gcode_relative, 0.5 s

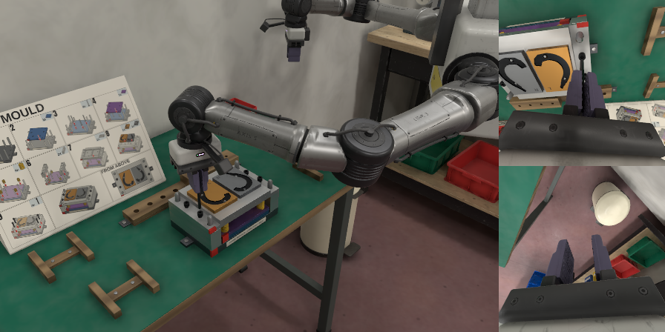R 523 -213 187, 0 1 -100, 27 -96 -1, 28. L 603 534 173, -1 1 -100, 76 65 0, 6. Base. Camera 312 1279 754, 19 -80 -56, -97 -24 1

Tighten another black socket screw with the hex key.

T2 G91 G1 X-0.3 Y0.4 Z-10.6 A0.0 B0.0 C0.0 S0.0
